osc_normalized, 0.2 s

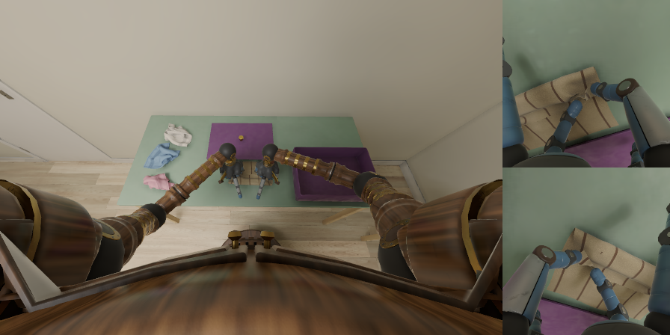R 535 -91 833, 0 0 -100, 35 94 0, 28, tips 0 -24 179, 146 0 158, 0 24 178, -146 0 157. L 542 112 833, 0 0 -100, -34 94 0, 27, tips 0 24 179, 146 0 158, 0 -23 179, -146 0 157. Base. Head 0 62. Camera 101 0 1786, 47 0 -89, 0 -100 0

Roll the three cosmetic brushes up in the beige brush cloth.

[-0.001, -0.006, 0.065, 0.000, 0.000, 0.000, 0.68, 0.000, -0.007, 0.000, 0.000, 0.000, 0.000, 0.000, 0.008, 0.000, 0.000, 0.000, 0.000, 0.001, 0.010, 0.065, 0.000, 0.000, 0.000, 0.69, 0.000, 0.007, 0.000, 0.000, 0.000, 0.000, 0.000, -0.012, -0.003, 0.000, 0.000, 0.000, 0.000, 0.000, 0.000, 0.000, 0.000]
